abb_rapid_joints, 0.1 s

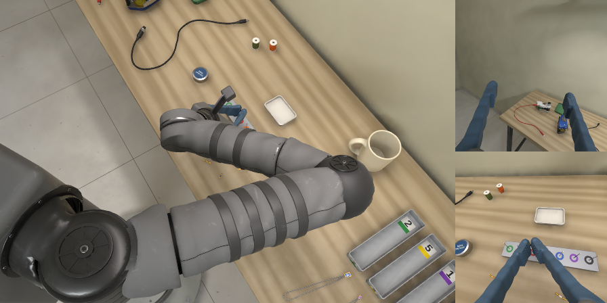R joints 80 46 -115 134 52 -110 -31, 493 -212 871, 72 -17 -68, -22 -98 1, 2. L joints -17 47 73 138 -129 78 -17, 395 533 1270, 100 4 -7, 3 -100 -5, 124. Camera 82 -417 1685, 34 20 -92, 48 -88 -1
T_ROB_R: MoveAbsJ [79.8,45.9,-115.1,133.7,51.9,-109.6,-30.9], vmax, fine, tool0;
T_ROB_R: g_MoveTo 1.5;
T_ROB_L: MoveAbsJ [-17.1,47.4,73.0,138.0,-128.8,77.9,-16.6], vmax, fine, tool0;
T_ROB_L: g_MoveTo 124.0;

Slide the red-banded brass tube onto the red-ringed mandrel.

T_ROB_R: MoveAbsJ [79.6,45.8,-115.2,133.5,51.7,-109.5,-30.9], vmax, fine, tool0;
T_ROB_R: g_MoveTo 0.0;
